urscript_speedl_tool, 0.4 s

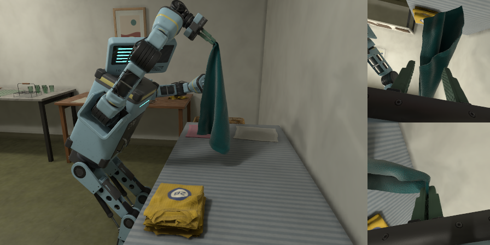R 128 -11 1231, 77 62 -16, 61 -79 -12, 3. L 149 284 1479, -18 26 -95, 98 -1 -19, 50. Base. Camera 1388, 0 29 96, 100 1 0

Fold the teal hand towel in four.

speedl(in_tool([0.000, 0.000, 0.000, 0.00, 0.00, 0.00]), a=5) # right
rq_move(255) # right
speedl(in_tool([0.000, 0.000, 0.000, 0.00, 0.00, 0.00]), a=5) # left
rq_move(140) # left
set_base([-0.005, 0.017, -0.003])
